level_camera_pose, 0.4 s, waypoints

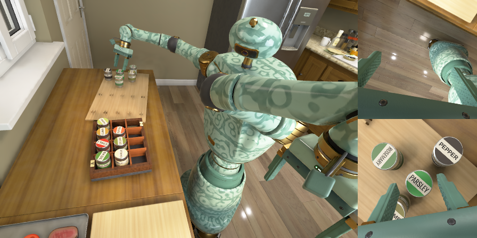R -304 547 1136, -20 93 -32, -85 -1 52, 61. L 254 311 175, 0 100 0, -40 0 91, 110. Base. Camera 649, 8 63 77, 99 -13 0
R424637534480593468415499552061 L563578294500600500460500591110 B500500500

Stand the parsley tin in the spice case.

R424644534480593469415499553061
